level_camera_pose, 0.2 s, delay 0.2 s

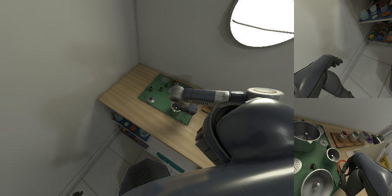R 259 613 351, -1 100 0, 100 1 5, 0, tips 17 37 106, 19 52 108, 7 43 67, -10 40 58, -21 40 53. L -376 860 -125, 0 100 0, 50 0 -87, 96, tips 15 12 123, 21 -106 124, 4 -106 125, -13 -107 122, -28 -104 102. Base. Camera 1493, 0 80 60, 100 0 0
R565653338499600500600501505000t500500500i500500500m500500500r500500500l500500500 L406715219500600500550500413096t500500500i500500500m500500500r500500500l500500500 B500500500

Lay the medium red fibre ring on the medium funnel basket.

R579642355495600501599505489000t501505497i501494497m500501497r499502498l500501499
